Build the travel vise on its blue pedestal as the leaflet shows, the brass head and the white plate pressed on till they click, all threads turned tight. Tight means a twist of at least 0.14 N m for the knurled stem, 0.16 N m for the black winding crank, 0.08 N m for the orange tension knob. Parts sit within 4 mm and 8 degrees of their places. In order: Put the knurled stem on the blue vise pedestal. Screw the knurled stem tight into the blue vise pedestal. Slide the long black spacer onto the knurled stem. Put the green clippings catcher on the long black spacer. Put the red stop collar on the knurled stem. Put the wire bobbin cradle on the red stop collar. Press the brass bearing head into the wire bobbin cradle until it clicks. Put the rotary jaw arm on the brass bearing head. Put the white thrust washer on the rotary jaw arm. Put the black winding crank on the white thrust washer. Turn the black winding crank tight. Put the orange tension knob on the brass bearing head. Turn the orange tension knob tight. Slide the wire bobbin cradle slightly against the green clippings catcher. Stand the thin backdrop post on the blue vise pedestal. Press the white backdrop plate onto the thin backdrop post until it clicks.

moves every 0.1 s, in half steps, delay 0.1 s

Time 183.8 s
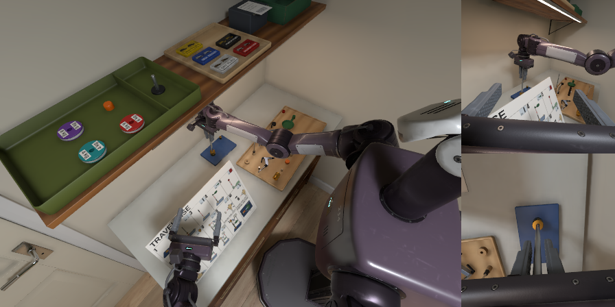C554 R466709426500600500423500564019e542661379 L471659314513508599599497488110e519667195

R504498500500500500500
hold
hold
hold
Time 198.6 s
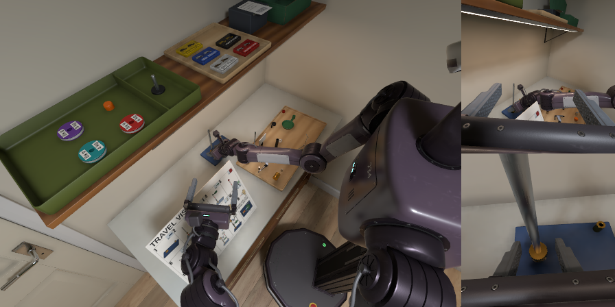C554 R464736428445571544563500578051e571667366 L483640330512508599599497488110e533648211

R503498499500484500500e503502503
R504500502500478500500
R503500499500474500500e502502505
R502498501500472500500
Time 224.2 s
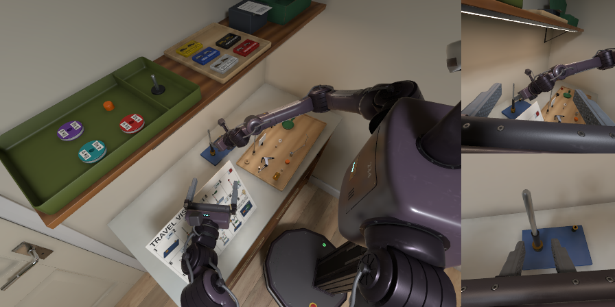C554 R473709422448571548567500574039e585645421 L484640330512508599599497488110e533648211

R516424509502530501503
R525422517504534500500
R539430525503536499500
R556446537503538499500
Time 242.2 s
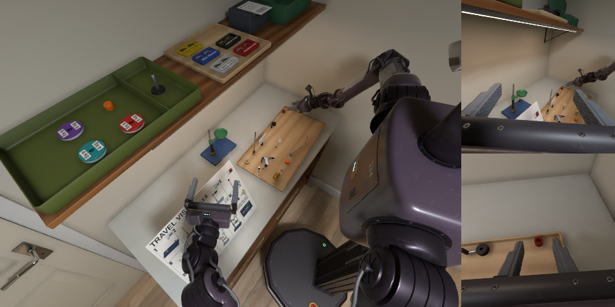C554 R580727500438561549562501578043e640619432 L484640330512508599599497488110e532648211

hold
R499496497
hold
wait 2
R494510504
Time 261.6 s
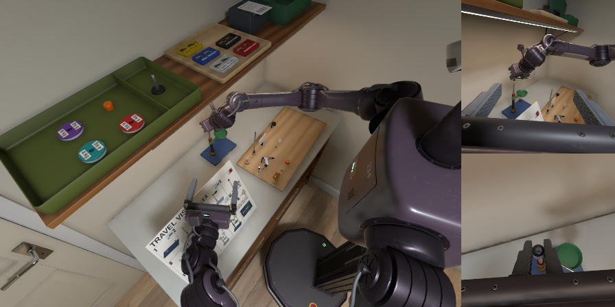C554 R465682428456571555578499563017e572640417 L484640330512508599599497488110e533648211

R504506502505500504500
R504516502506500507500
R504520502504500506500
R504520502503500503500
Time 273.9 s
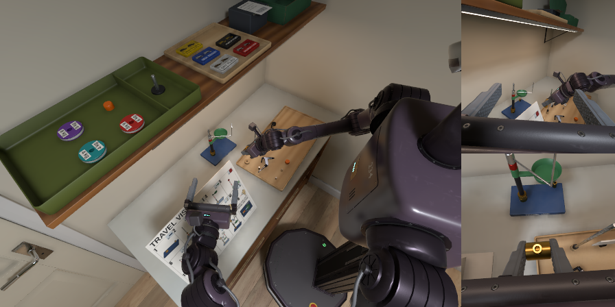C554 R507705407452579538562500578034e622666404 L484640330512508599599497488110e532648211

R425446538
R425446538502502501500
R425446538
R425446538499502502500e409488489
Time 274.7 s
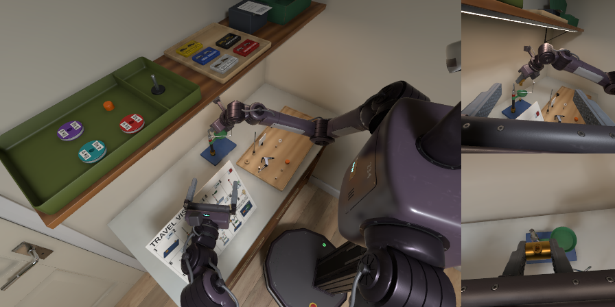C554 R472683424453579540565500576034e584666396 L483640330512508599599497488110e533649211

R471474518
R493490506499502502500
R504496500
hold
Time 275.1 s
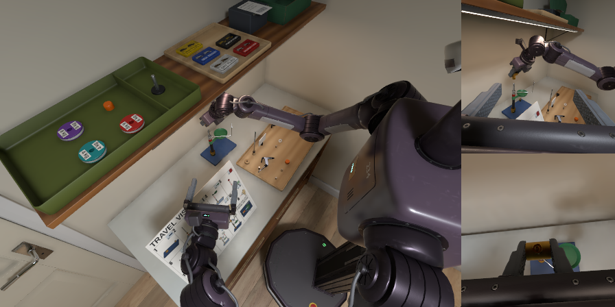C554 R464678428454579540565500576034e576661397 L483640330512508599599497488110e533649211

hold
hold
R501500503
R503500503
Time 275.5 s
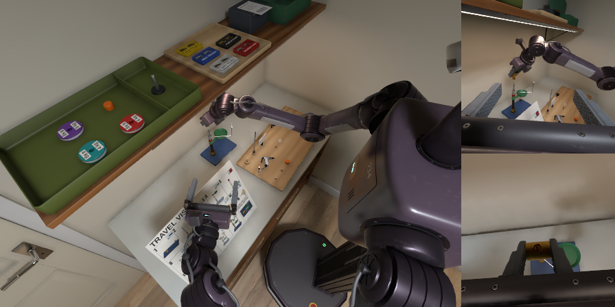C554 R464678428454579540566500575034e576662397 L484640330512508599599497488110e533649211

hold
hold
hold
R505512498
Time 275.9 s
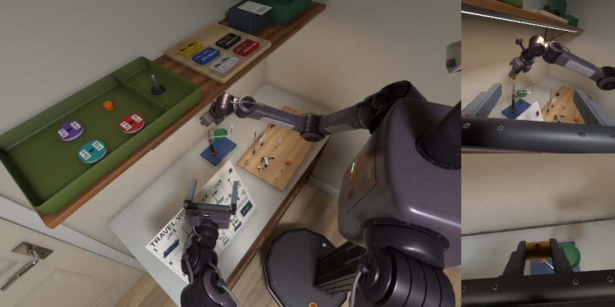C554 R464678428454579540566500575034e576662397 L483640330512508599599497488110e533649211

R505524498
R504526500
R504522500
R504520500
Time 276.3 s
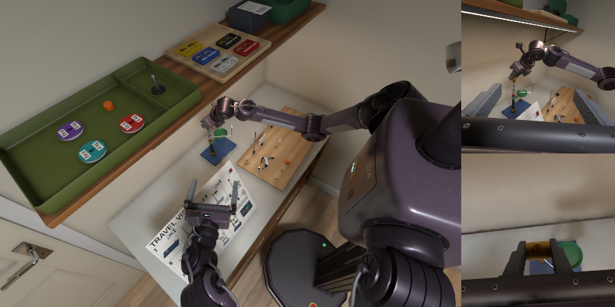C554 R464683428454579540566500575034e578662398 L483640330512508599599497488110e533649211

R504516500
hold
hold
R506502501501500498500
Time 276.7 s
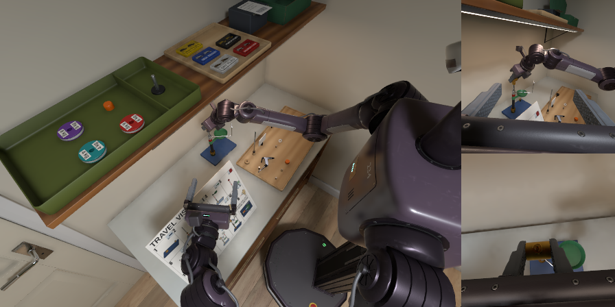C554 R464686428453579540566501575034e579663398 L483640330512508599599497488110e533649211

hold
hold
R506508501
R506516501
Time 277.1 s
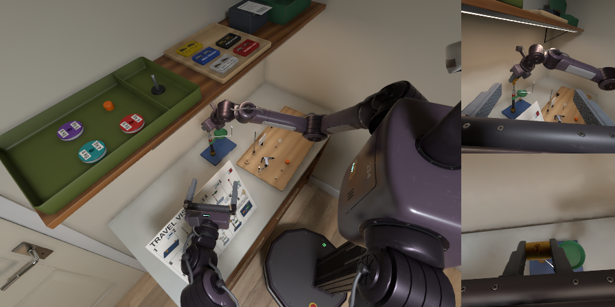C554 R464686428453578540566500576034e579662398 L483640330512508599599497488110e533649211

R506524502
R506526502
R506532501
R506538502
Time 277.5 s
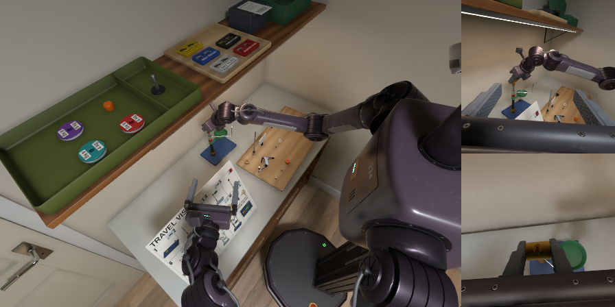C554 R464688428452577541566501575034e579662399 L484640329512508599599497488110e533648211

R506536502
hold
hold
R506520502
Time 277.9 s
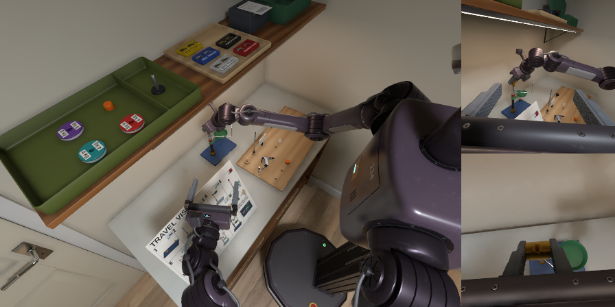C554 R464689428452577541566501575034e580662399 L484640329512508599599497488110e532649211

R506510502
R506500502
R506492501
R506490501
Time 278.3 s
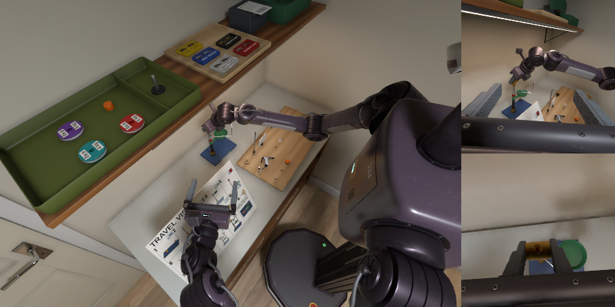C554 R464689428453579540565500576034e579662399 L483641330512508599599497488110e532649211

hold
hold
hold
R506494501
R504500500502500501524
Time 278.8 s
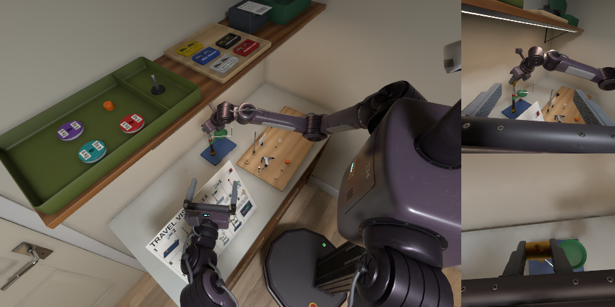C554 R464689428454579540565500576034e579663398 L483640330512508599599497488110e533649211

hold
hold
hold
hold
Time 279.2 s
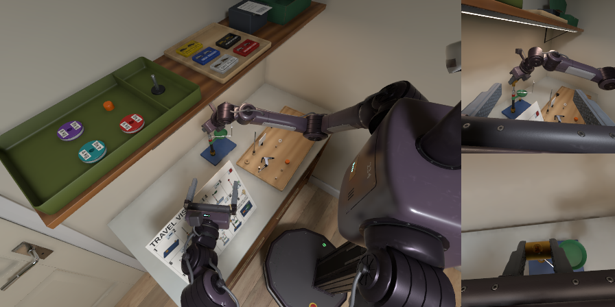C554 R464689428453578541565500576034e579662399 L484640330512508599599497488110e533648211

hold
hold
hold
R511484494
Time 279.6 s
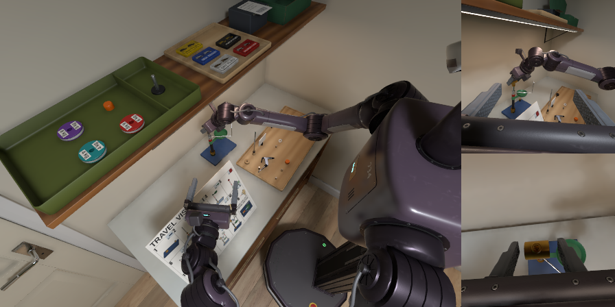C554 R465689428454579541566499576058e579662399 L484640330512508599599497488110e533649211

R522466485
R534448476500502500497
R547442470498506499500
R571456472496516498500
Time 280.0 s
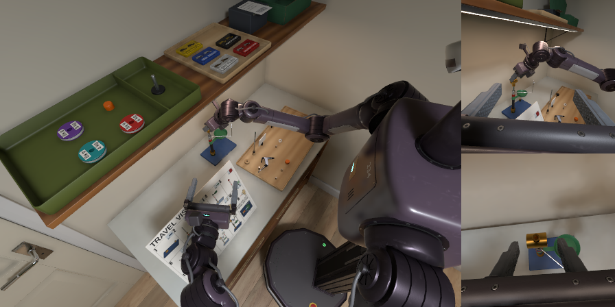C554 R470681424454579541566500575058e581664398 L483640330512508599599497488110e533649211

R591476476494526498500
R600490480494532498488
R602498480495534496481e550504519
R604500481495536496500
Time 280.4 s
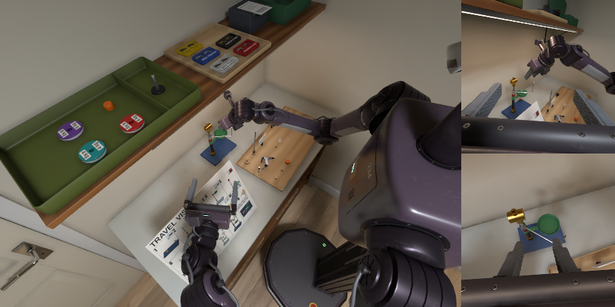C554 R489676418463581547580501560037e591668398 L484640330512508599599497488110e533649211

R602502480493536497496
R602512480493536497500
R602524480495536496495
R593546481495534496500
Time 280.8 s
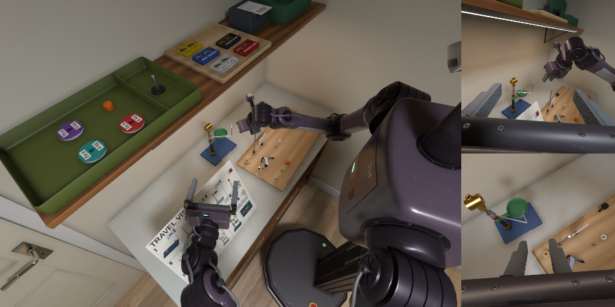C554 R511677414478583551593502537027e603668402 L484640330512508599599497488110e533648211

R581568484495528496500
R564584488497522497500
R548592490496516498500e540488513
R538598492496514498500
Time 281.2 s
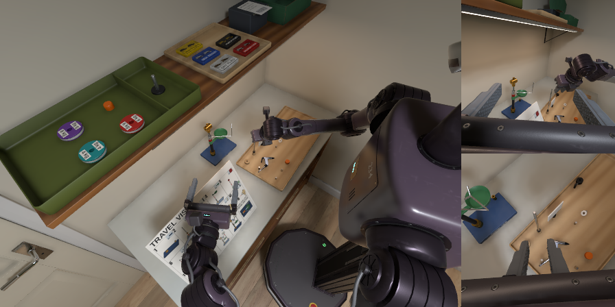C554 R527693410490585552598501518027e617666405 L484640330512508599599497488110e532648211

R535598493498512499497
R534594493498512499500
R534590491498510499497
R529574493498508499500
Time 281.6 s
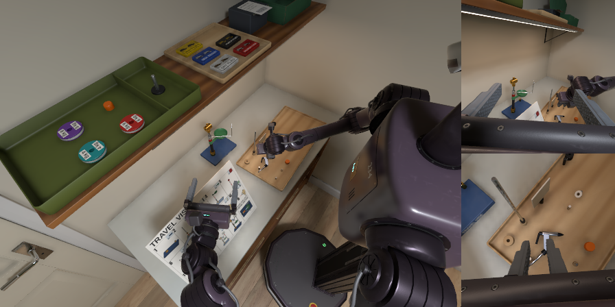C554 R534715409496586551600500508024e623664407 L483640330512508599599497488110e532649211

R521554496498506499500
R512526497
R505506498
hold
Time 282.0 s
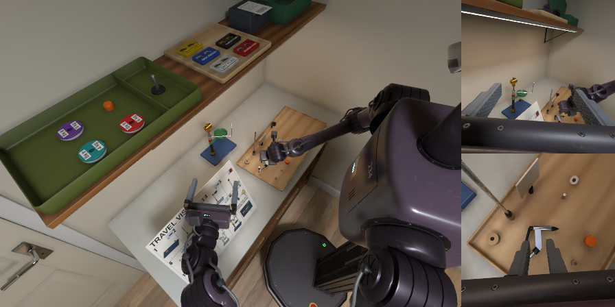C554 R538725408498586550600500505024e625663407 L484640330512508599599497488110e532649211

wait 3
R501500498
R501498498
hold
hold
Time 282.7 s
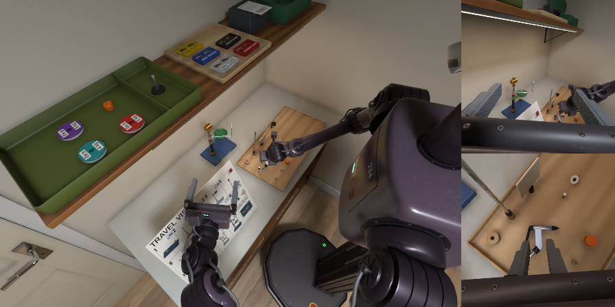C554 R538725408498586550600500505024e624664407 L484640330512508599599497488110e532649211

hold
R502516505
R502534512499502502500
R502546516
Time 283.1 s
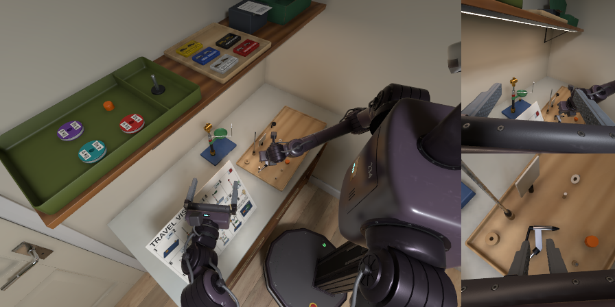C554 R538727409498586550600500505024e624664407 L484640330512508599599497488110e532649211

R503552519
R502546516
R501536513
R502530512
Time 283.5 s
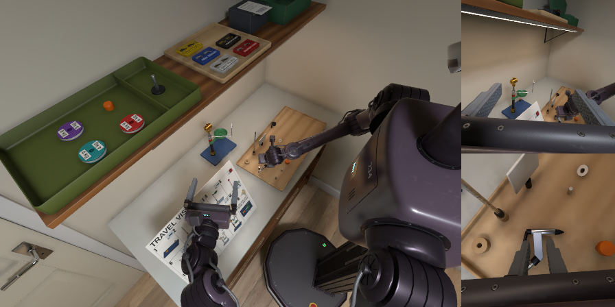C554 R538738412498586550600500504024e624665406 L483640330512508599599497488110e532649211

R502524510
R502512505
hold
hold
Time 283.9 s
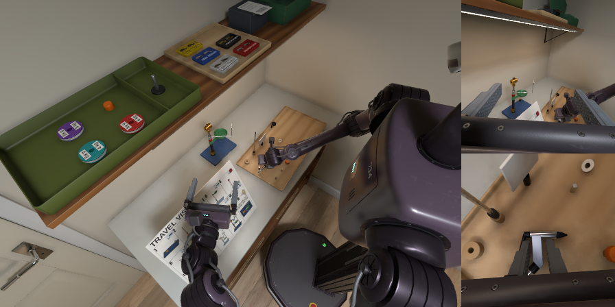C554 R538742414498587550600500504024e623665405 L484640330512508599599497488110e532649211

R502498501500500500476
hold
hold
hold
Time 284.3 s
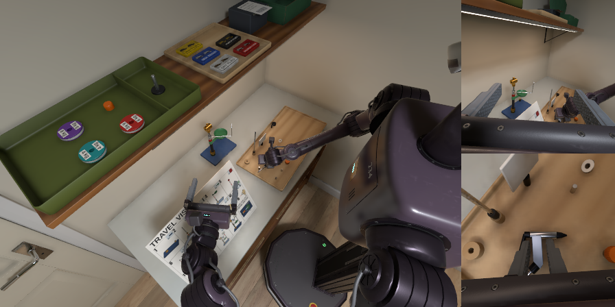C554 R538742414498587550600500504018e623665405 L484640330512508599599497488110e532649211

hold
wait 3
R502482501
R502462501
R499438502
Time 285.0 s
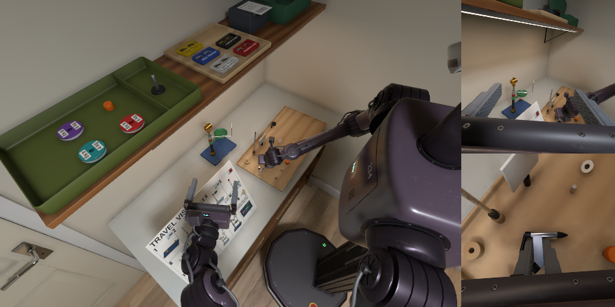C554 R538741414498587550600500504014e623665405 L483640330512508599599497488110e532649211

R497418501
R497404503501498503500
R496400505
R493398506504500502500e495496507
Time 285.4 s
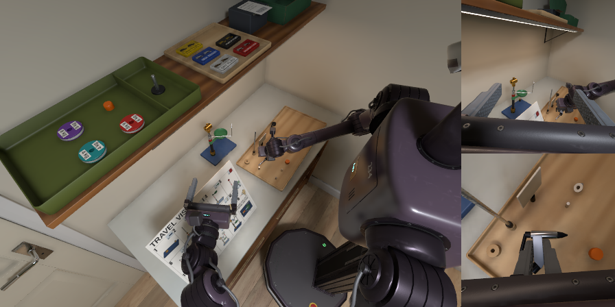C554 R537724415496587550600501505014e627664405 L484640330512508599599497488110e532649211

R491398505504500502500e488498508
R491398507504498502500e484502502
R490398509e477506499
R480402516503498503500e462508501
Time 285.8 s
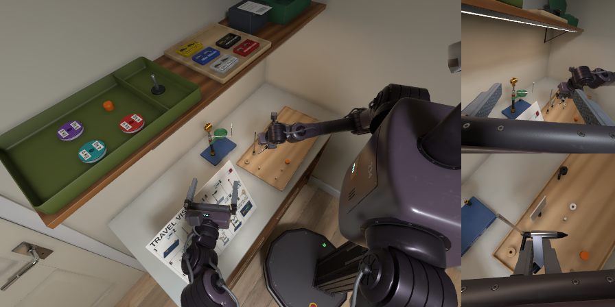C554 R535701416495585552600503506014e626664406 L483640330512508599599497488110e532648211

R466412523505498504500
R446430536507498505500
R429452548506496507500
R420474555506496507500
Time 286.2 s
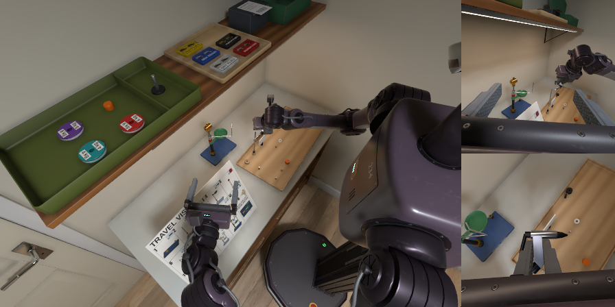C554 R527682421492584554600505508014e615666406 L484640330512508599599497488110e532649211

R417490556508496508500
R415496557508494508500
R415498557507494509500
R416500555507494509500
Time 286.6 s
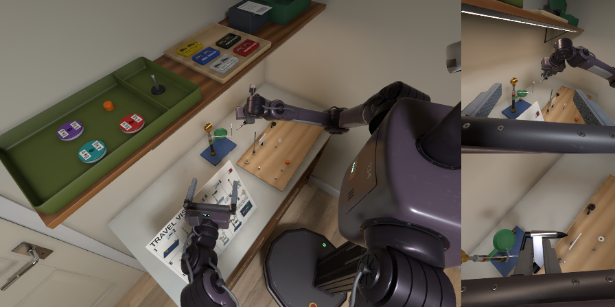C554 R508678434486581558599509511014e601664408 L483640330512508599599497488110e532649211

R416504555507494509500
R422516551508494508500
R433526545508496508500
R454530532506496507500
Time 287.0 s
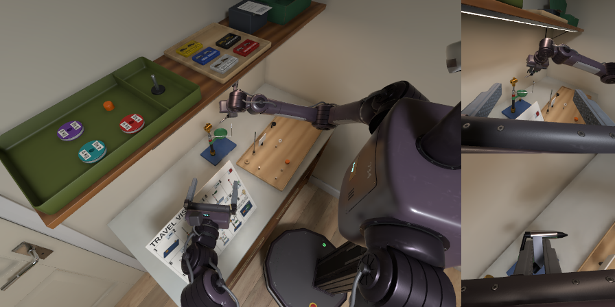C554 R488680446480577561598513515014e588659410 L483640330512508599599497488110e533649211

R475526518504496506500
R492516508
hold
hold
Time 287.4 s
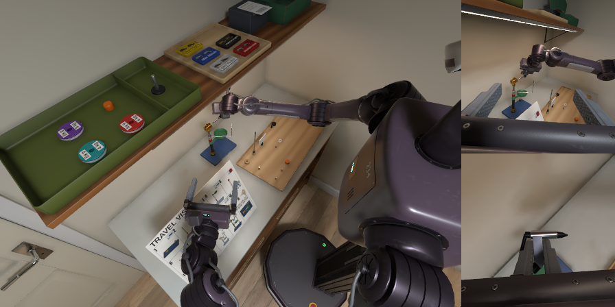C554 R481685451476574563597516518014e585656411 L483640330512508599599497488110e533649211

hold
hold
hold
R495498491499500502500
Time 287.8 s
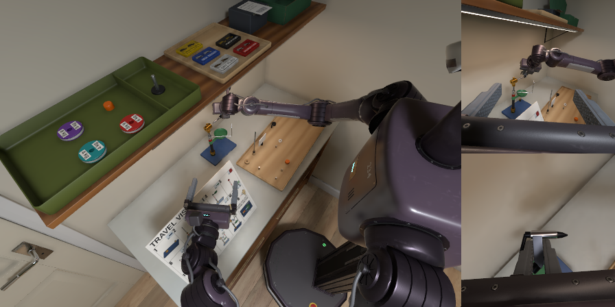C554 R481686451476574563597516518014e585656411 L483640330512508599599497488110e533649211

R489498485497500501500
R488498482
R490498483
R491498485
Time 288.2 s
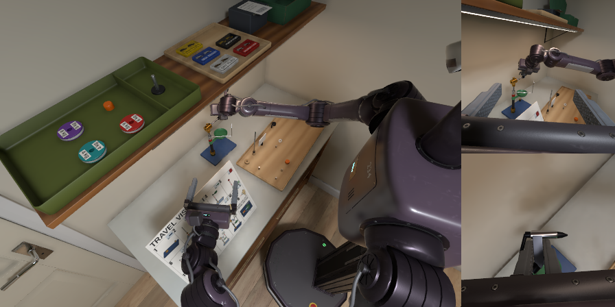C554 R478686448476575562597517518014e582656410 L483640330512508599599497488110e533649211

R492498488
R497498492
hold
hold
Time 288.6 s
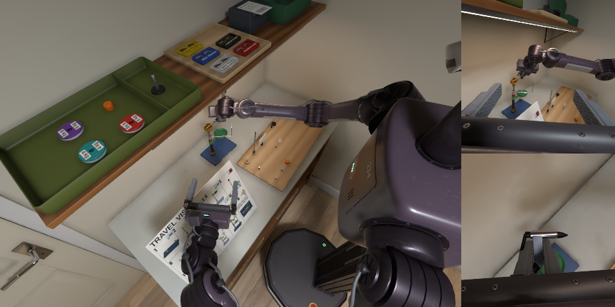C554 R476686446476575562597517518014e580655409 L483640330512508599599497488110e533649211

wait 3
R504496500
hold
hold
R494498489
R485498478
R479496472
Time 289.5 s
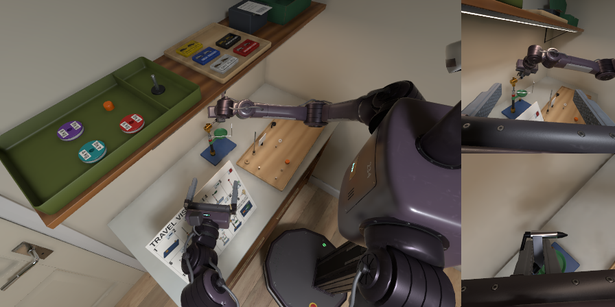C554 R475686445476575562597517518014e580655409 L484640330512508599599497488110e533649211

R479496472
R484496476
R488496482497500501500
R495498491493500495500
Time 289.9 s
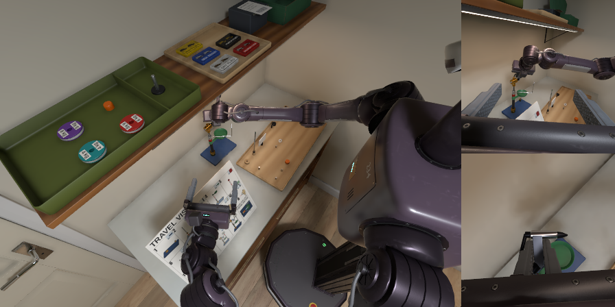C554 R471686440476575562597516518014e575654408 L483640330512508599599497488110e533649211

R501498498488500488500
R503500499483500484500
R501502498480500481500
R501502498479500478500
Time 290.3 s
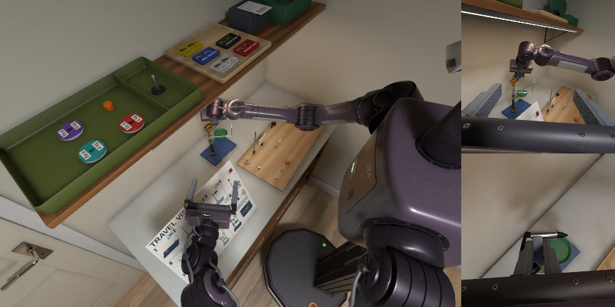C554 R470686439485582554598508516014e570653404 L484640330512508599599497488110e533649211

R503502499481500479511
R503500499488500488500
hold
hold
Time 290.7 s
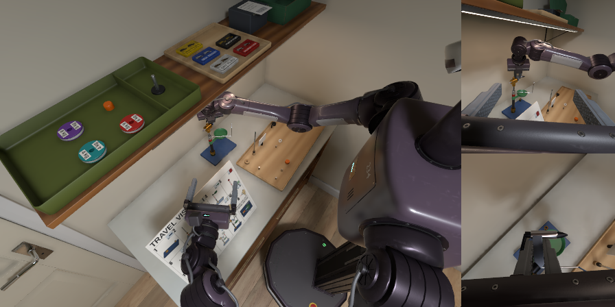C554 R470687439496589544599497516016e562649399 L483640330512508599599497488110e533649211

hold
R506500501
hold
hold
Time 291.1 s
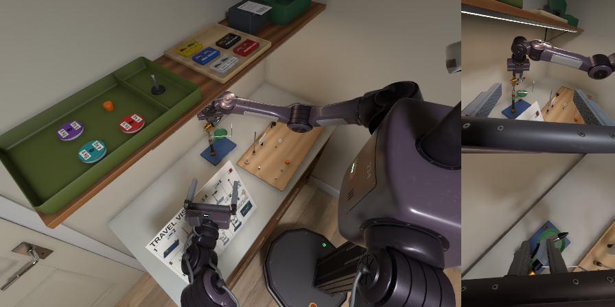C554 R470687439495589544599497516025e562649399 L483640330512508599599497488110e533649211

hold
hold
hold
hold
hold
